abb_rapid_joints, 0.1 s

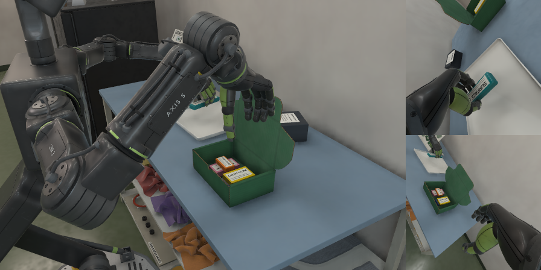R joints 101 83 -60 94 109 -93 -20, 397 -422 1123, 7 0 -100, 78 63 5, 67, tips 15 5 125, 21 88 125, 4 88 125, -12 88 122, -28 90 109. L joints 78 64 -86 83 108 -48 -64, 557 341 840, 28 13 -95, -39 92 1, 29, tips 15 -25 124, 20 -69 125, 4 -69 125, -13 -68 121, -27 -67 109. Torso joints 342. Base. Camera 147 -986 1437, 25 84 -48, 95 -31 -3
T_ROB_R: MoveAbsJ [100.9,82.9,-59.6,94.3,109.5,-93.0,-20.5], vmax, fine, tool0;
T_ROB_R: g_MoveTo 67.4;
T_ROB_R: Set_thumb [15.1,5.4,124.6];
T_ROB_R: Set_index [21.4,87.5,125.4];
T_ROB_R: Set_middle [3.8,87.9,125.3];
T_ROB_R: Set_ring [-12.3,88.1,122.0];
T_ROB_R: Set_little [-27.6,90.5,108.7];
T_ROB_L: MoveAbsJ [78.3,64.0,-86.1,83.2,107.6,-47.8,-63.6], vmax, fine, tool0;
T_ROB_L: g_MoveTo 29.4;
T_ROB_L: Set_thumb [15.4,-24.9,123.9];
T_ROB_L: Set_index [20.4,-69.2,125.0];
T_ROB_L: Set_middle [3.5,-69.5,124.6];
T_ROB_L: Set_ring [-13.0,-67.6,121.4];
T_ROB_L: Set_little [-27.4,-66.9,109.3];
Set_torso [341.9];
Set_base [0.0,0.0,0.0];

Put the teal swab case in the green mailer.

T_ROB_R: MoveAbsJ [100.9,82.8,-59.6,94.2,109.4,-92.9,-20.5], vmax, fine, tool0;
T_ROB_R: g_MoveTo 67.2;
T_ROB_R: Set_thumb [14.9,5.7,124.5];
T_ROB_R: Set_ring [-12.5,87.8,122.0];
T_ROB_R: Set_little [-27.8,90.3,108.7];
T_ROB_L: MoveAbsJ [81.7,64.0,-90.1,96.8,89.3,-42.7,-33.8], vmax, fine, tool0;
T_ROB_L: g_MoveTo 14.1;
T_ROB_L: Set_thumb [15.4,-42.4,119.9];
T_ROB_L: Set_index [20.4,-58.7,123.0];
T_ROB_L: Set_middle [4.6,-64.9,123.6];
T_ROB_L: Set_ring [-12.7,-65.7,120.9];
T_ROB_L: Set_little [-27.4,-67.0,109.3];
